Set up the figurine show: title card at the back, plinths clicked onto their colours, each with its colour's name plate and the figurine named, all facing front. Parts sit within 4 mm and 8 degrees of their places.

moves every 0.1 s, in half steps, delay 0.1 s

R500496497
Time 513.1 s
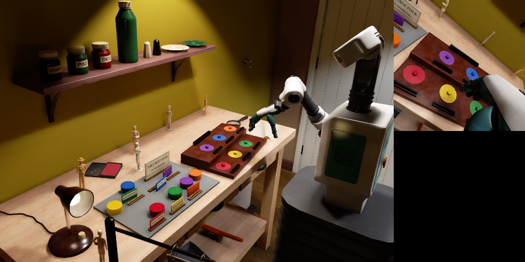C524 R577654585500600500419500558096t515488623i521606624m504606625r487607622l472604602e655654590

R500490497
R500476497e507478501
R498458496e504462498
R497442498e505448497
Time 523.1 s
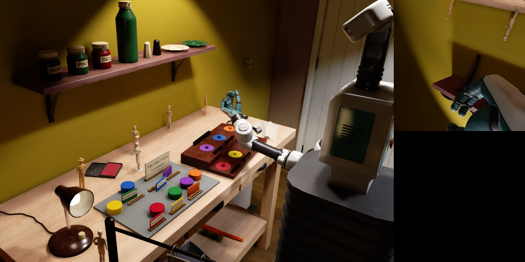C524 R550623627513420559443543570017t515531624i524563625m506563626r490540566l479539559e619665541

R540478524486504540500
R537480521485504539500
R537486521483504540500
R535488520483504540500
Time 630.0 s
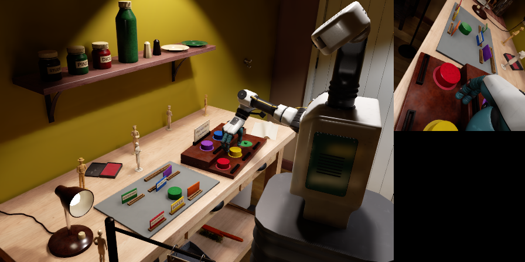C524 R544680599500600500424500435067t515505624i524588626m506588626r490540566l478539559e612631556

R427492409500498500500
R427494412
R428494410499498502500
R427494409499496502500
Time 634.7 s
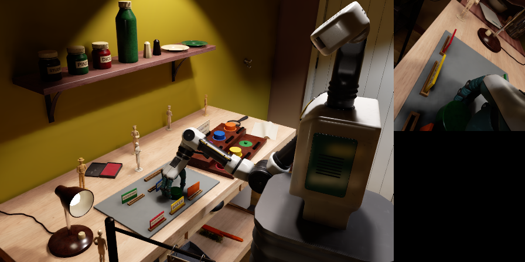C524 R484693526499600500429499430052t515511625i524578626m506578626r490540566l478539559e565660504

Rt501513499i499495499m500494498r500500499l501500499
Rt502526496i499490498m500487497r500500497l501500497
Rt502534492i499485497m500484495
Rr500500497
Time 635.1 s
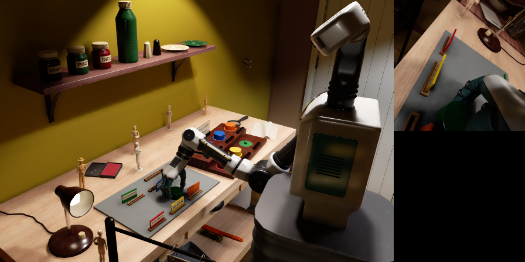C524 R484693526499600500429499430049t515513624i524577625m506577625r490540564l479539557e565660504

Rt502533492i498483497m499482495r500500497l501501498
Rl501501498
Rr500500497l500501498
hold
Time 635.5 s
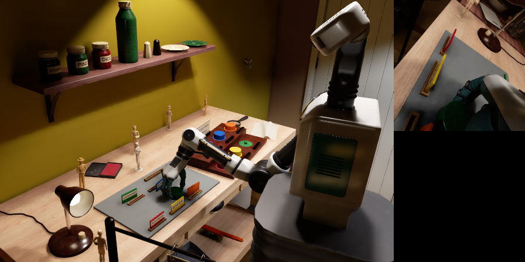C524 R484693526499600500429499430048t515514624i524576625m506577625r490540561l479540555e565660504

Rr500501497l500500498
R501490496
R501480496l500501498
R501462498500506500500r499501498
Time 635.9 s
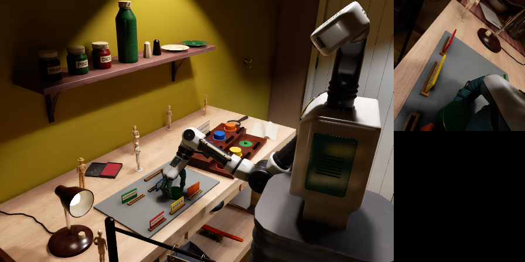C524 R485692526499600500429499430048t515514625i524576625m506577625r491541558l479540552e565660504

R502446501500518500500
R511438511501530498500
R526442528501538498500t501533492r500502499l500501499
R538452548500540500500
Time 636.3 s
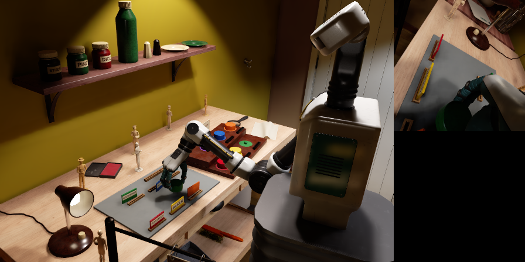C524 R486682529500600500418500443048t515514625i524576625m506577625r490542556l478541551e567661505

R547466560500542500500
R550478565500542500500
R552486564500542500500
R552488564500542500500
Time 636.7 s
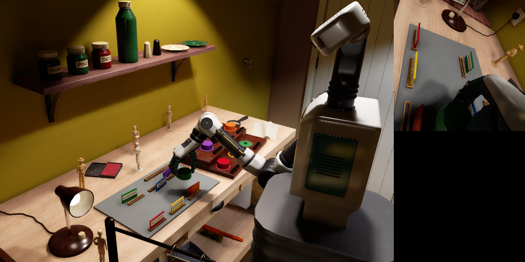C524 R496677541500600500405500468048t514514624i524576625m506577625r490543556l478542551e578663514

R552490564500542500500
R552490564501542498500
R550492565503542500500
R550492565502542501500
